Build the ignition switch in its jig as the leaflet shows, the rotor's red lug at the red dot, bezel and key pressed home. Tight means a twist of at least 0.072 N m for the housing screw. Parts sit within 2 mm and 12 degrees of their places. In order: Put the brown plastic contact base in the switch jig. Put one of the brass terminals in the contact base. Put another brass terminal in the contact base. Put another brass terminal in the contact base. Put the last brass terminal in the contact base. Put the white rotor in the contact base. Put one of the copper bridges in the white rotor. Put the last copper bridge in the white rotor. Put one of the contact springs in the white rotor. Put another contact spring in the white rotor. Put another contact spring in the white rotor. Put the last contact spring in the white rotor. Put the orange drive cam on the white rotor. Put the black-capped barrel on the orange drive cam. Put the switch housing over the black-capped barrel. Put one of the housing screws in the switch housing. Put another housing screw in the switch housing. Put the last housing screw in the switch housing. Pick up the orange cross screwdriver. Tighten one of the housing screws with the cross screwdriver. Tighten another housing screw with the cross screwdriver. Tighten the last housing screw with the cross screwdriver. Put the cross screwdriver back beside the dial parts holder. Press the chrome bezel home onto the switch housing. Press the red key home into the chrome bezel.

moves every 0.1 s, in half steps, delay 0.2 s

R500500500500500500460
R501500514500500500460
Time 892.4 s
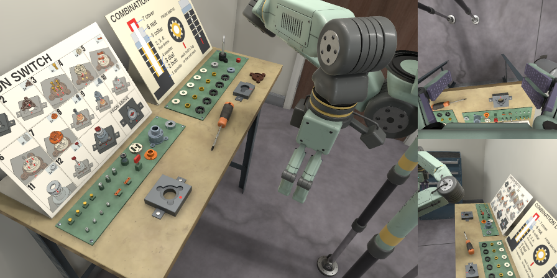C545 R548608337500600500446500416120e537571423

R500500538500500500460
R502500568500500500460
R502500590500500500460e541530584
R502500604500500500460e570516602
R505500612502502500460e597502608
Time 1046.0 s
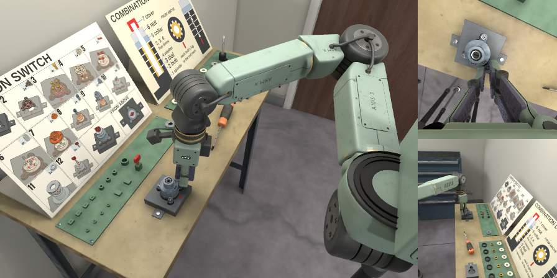C545 R491645360491600501507500600008e580581394

R498504498
R498508498
R498510498
R498508498
R498506500
R500506500
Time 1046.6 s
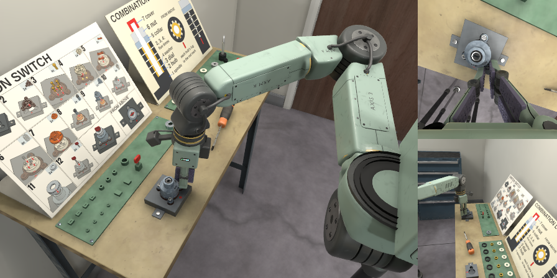C545 R491647360491600501507500600008e580582394

R500506500
R500506500
R500504500
R500504500
hold
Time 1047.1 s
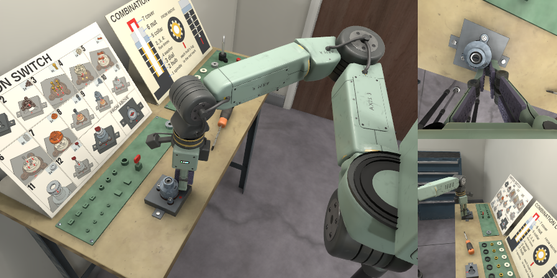C545 R491649360491600501507500600008e579582394

R500504500
hold
hold
R500500500
hold
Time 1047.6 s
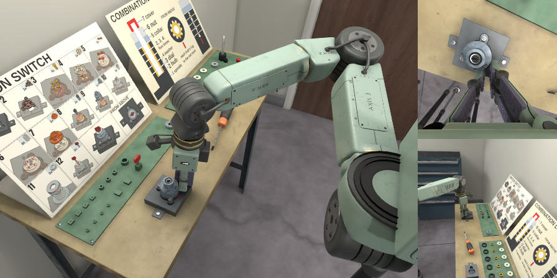C545 R491649360491600501507500600008e579583394

R500500500500500500510
R500500500500500500505
R500498500
hold
hold
hold
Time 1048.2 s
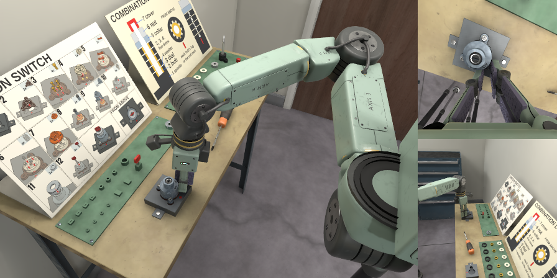C545 R491649359491600501507500600013e579582394

R502488500
R502470502500502500500
R504448508500508500500
R505434514500516500500
R514424535500530498500e525470484
R522426557498540498537e530498492
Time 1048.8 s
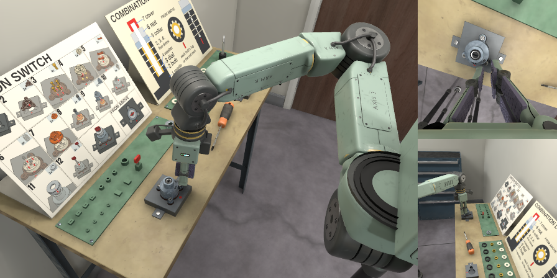C545 R491641361491600501511500599013e580580393

R531438580498550496500e540506494
R536458592498556496500
R538474600500562496500
R540486600500566496500
R540494602498568498500
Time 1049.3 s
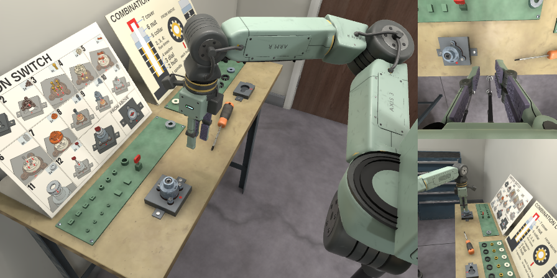C545 R498626378494600503549501587032e589577390

R540500604498568498500
R540502604498568498500
R540502604498570496500
R538508602498566498500
R538518602500562498500
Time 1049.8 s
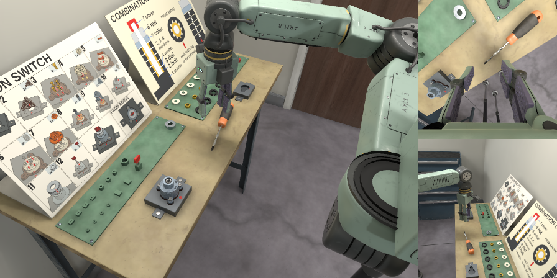C545 R510625407499600502593501537050e598573386

R538534598500558498500
R534548590498554500500
R524562567498546500500
R517570547500536500500
R508562526502522500500
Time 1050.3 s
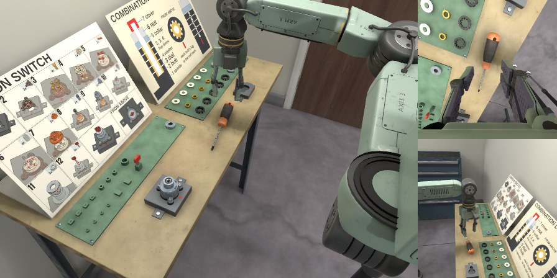C545 R518633429500600500600500491050e598575387

R503548510502512500500
R500526502
hold
R500502500
hold
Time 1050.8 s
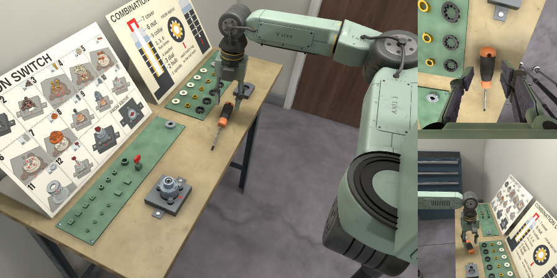C545 R520645434500600500597500476050e598581389

R500502498500502500500
R498508494500506500500
R498514492500510500500
R498520494500508500500
R500520498
R500524500
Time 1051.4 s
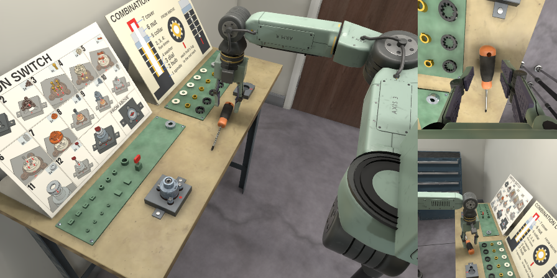C545 R520646433500600500596500472050e598581389

R500528500
R500528500
R500522500
R500514500
R500508500
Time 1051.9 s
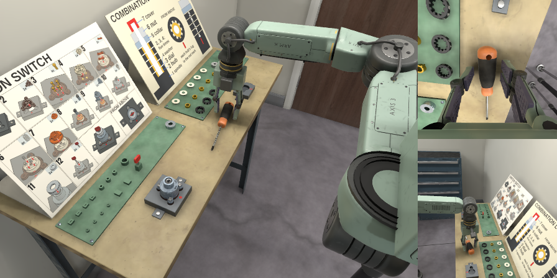C545 R520653433500600500596500471050e599585390

R500506500
Re502510502
hold
hold
R500500500500500500478
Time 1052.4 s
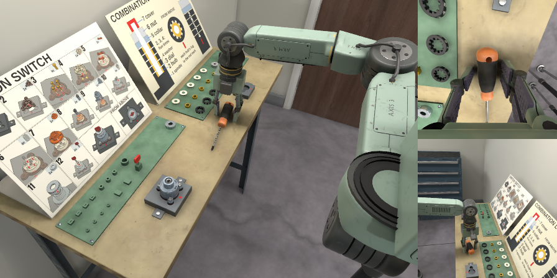C545 R520655433500600500596500471050e599586390

hold
hold
hold
hold
hold
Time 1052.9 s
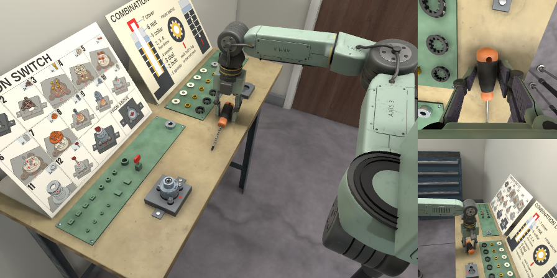C545 R520655433500600500596500471039e599586390

hold
hold
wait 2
R500476498
R498450492500498500500
R493424480504486500500
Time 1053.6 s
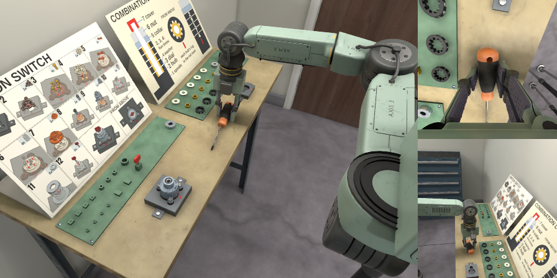C545 R520655433500600500596500471032e599586390

R486412467506470500500
R477414447510456497500
R467422428512446499500e506488494
R463440412514436499500e510504497
R460456406514432501500e508502498
